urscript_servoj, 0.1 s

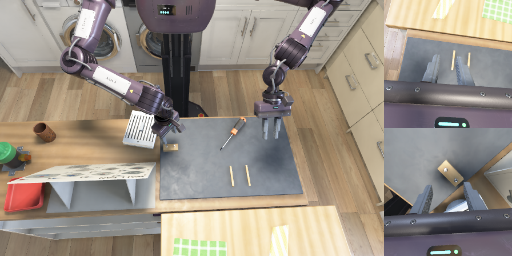R joints 58 24 -74 89 -84 -30 -83, 459 -42 114, 7 9 -99, 77 -64 -1, 54. L joints 73 76 -80 118 -53 -33 -58, 547 316 268, 64 4 -76, 5 -100 -1, 28. Torso joints 897. Base. Camera 916 -11 1000, -48 6 -87, 6 100 4
servoj([1.0071, 0.4190, -1.2869, 1.5574, -1.4593, -0.5234, -1.4490]) # right
rq_move(130) # right
servoj([1.2727, 1.3338, -1.3975, 2.0645, -0.9239, -0.5761, -1.0085]) # left
rq_move(191) # left
set_torso([0.897])
set_base([0.000, 0.000, 0.0000])

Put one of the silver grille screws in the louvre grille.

servoj([1.1180, 0.2780, -1.4341, 1.3642, -1.4569, -0.4268, -1.3462]) # right
servoj([1.2739, 1.3338, -1.3966, 2.0695, -0.9280, -0.5788, -1.0040]) # left
set_base([0.000, 0.000, -0.0001])
